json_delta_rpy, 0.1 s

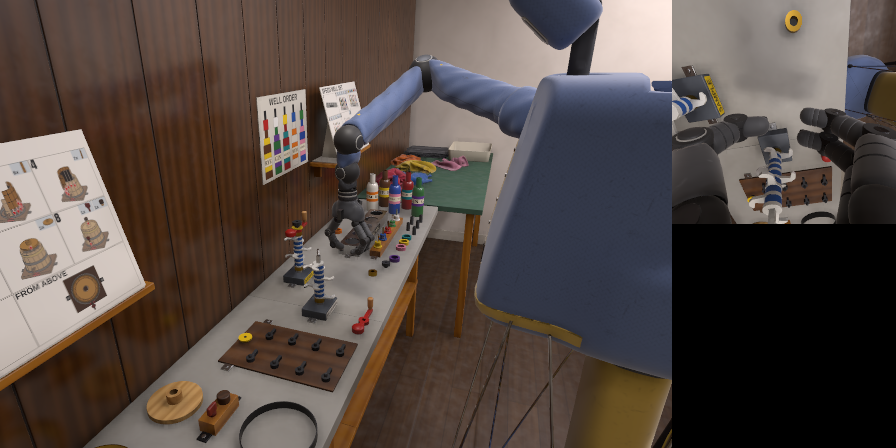R 631 -139 146, -3 3 -100, -100 5 3, 34, tips 0 -29 158, 15 28 160, -15 28 160. Base. Camera 10 971 736, 48 -80 -36, -86 -51 -1

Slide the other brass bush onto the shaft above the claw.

{"arm": {"position": {"x": -3.4, "y": -23.1, "z": -12.6}, "rotation": {"roll": -0.3, "pitch": 0.0, "yaw": 0.6}}}
